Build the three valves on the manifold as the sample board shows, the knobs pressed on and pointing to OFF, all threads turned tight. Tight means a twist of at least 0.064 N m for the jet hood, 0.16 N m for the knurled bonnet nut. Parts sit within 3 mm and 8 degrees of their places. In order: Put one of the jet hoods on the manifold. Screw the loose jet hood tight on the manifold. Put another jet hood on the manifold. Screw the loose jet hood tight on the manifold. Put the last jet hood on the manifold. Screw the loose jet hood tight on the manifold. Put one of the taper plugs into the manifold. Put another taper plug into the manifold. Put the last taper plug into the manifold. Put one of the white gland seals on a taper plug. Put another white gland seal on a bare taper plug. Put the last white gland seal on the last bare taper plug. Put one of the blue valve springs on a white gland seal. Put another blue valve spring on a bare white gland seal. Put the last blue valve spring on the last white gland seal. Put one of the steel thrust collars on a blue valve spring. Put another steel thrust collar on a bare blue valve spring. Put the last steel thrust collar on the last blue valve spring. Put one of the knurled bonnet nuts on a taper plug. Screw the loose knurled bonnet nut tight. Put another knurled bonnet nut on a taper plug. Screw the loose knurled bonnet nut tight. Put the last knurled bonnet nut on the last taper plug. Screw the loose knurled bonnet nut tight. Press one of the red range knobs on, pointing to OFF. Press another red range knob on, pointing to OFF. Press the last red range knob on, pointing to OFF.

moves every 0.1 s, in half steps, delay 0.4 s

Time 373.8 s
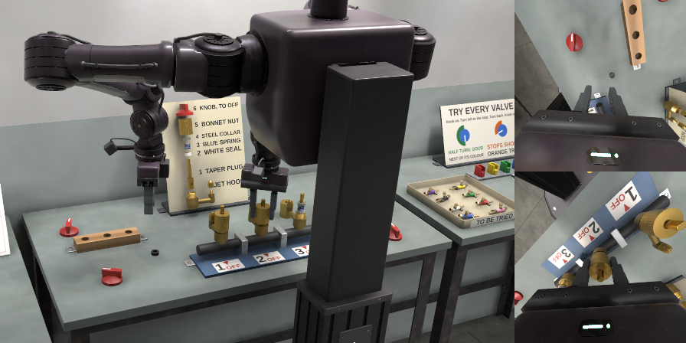C523 R518698640500600500406500535036e552581686 L451686618500600500493500600032e415585562

R503498497501608501500
R503498497501608501500
R503498497501608501500
R503498497501608501500
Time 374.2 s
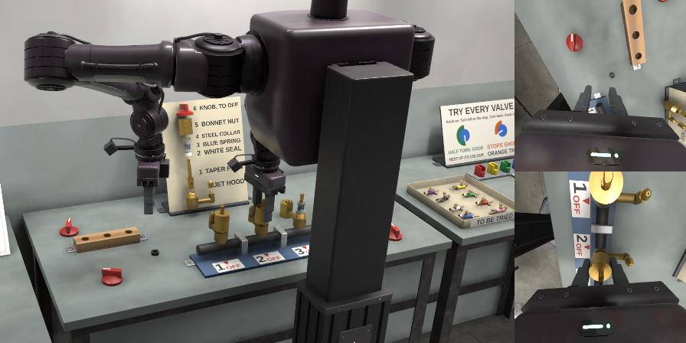C523 R518698640500600500453500588036e556588688 L451686618500600500493500600032e415585562

R503498497501610501500
R503498497500608500500
R503498497500608500500e506510500
R503498497500608500500e497496500
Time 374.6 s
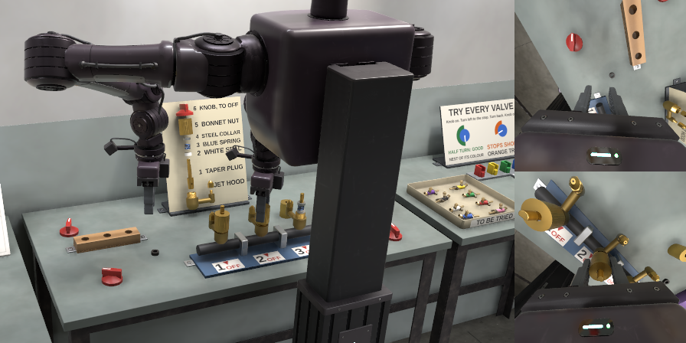C523 R518698640500600500542500591036e562598690 L451686618500600500493500600032e415585562

R503498497500608500500e500500500
R503498497500608500500e500500500
R503498497500608500500
R503498497500610500500e499500499
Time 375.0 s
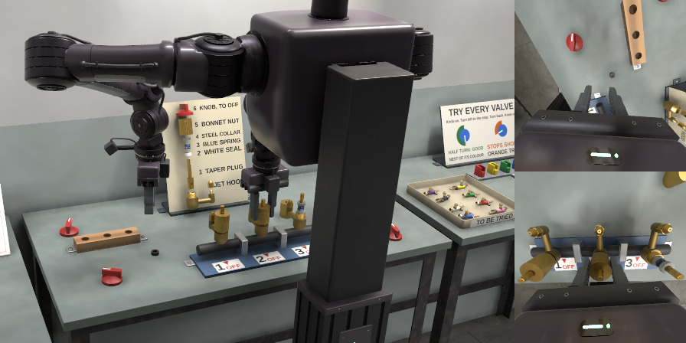C523 R518698640500600500591500540036e564601690 L451686618500600500493500600032e415585562

R503498497500608500500e496496498
R502496496500608500500e494492500
R502496496500610500500e499502499
R502496496500608500500e499502499
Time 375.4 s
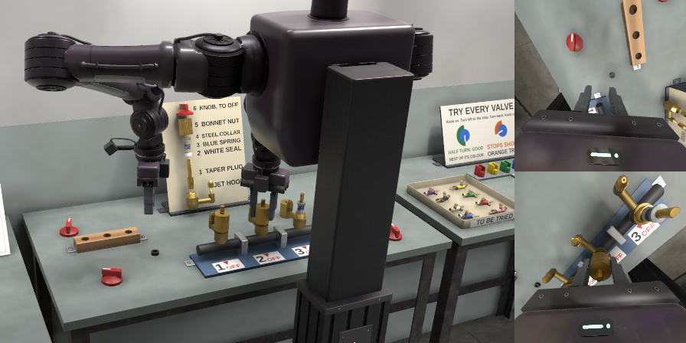C523 R518698640500600500592500460036e565602690 L451686618500600500493500600032e415585562

R503496497500608500500e499500499
R503496497500608500500
R503496497500608500500e510518499
R503496497500600500512
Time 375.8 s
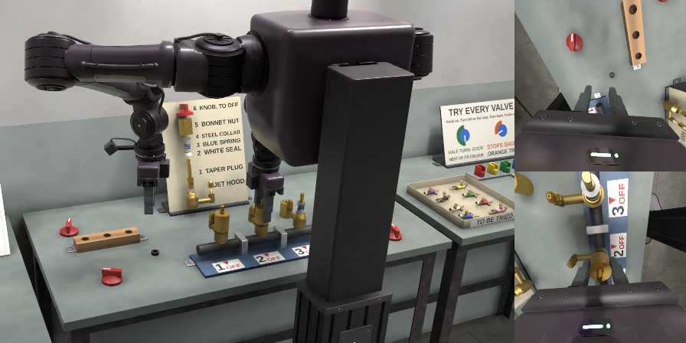C523 R518698640500600500533500406036e564602690 L451686618500600500493500600032e415585562

R503496497500562500500
R503496497500522500500
hold
hold
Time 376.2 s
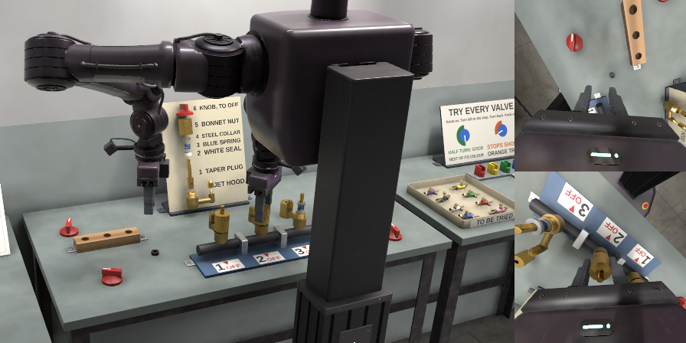C523 R518699640500600500447500415036e566605690 L451686618500600500493500600032e415585562

R501500501500500500500
hold
hold
hold
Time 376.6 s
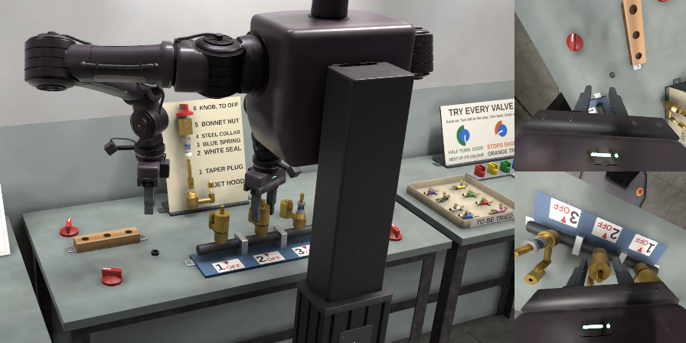C523 R518698640500600500439500421048e566606690 L451686618500600500493500600032e415585562

hold
R501498499500454500500
R501500499500408500500
R504500499500394500500e484472501
R503498500500392500500
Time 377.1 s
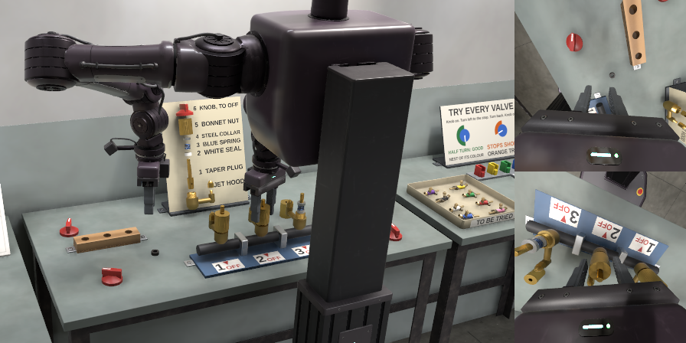C523 R518698640500600500439500421048e566606690 L451686618500600500493500600032e415585562

R501498499500390500500e482466501
R503500497500392500500
R503498497500392500500
R503498500500392500500e482462498
